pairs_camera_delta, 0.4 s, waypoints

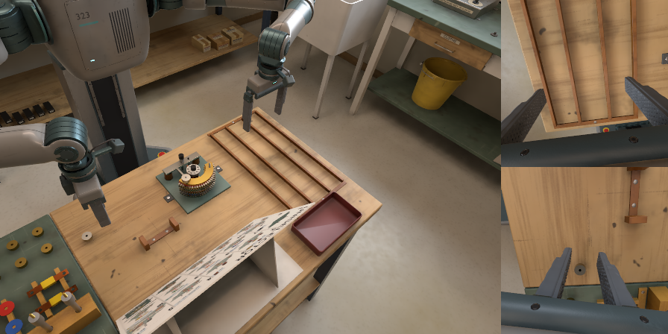R -371 116 834, -8 65 76, 50 68 -53, 42. L 40 -157 1077, -8 65 76, -74 46 -48, 128. Base. Camera 821, 9 -65 -76

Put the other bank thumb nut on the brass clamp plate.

R: position x=-52 y=+40 z=-2 rotation rx=+1.6 ry=-14.1 rz=-15.8 | L: position x=+0 y=+0 z=+0 | base forward=+0 left=+0 turn_left=+0.0
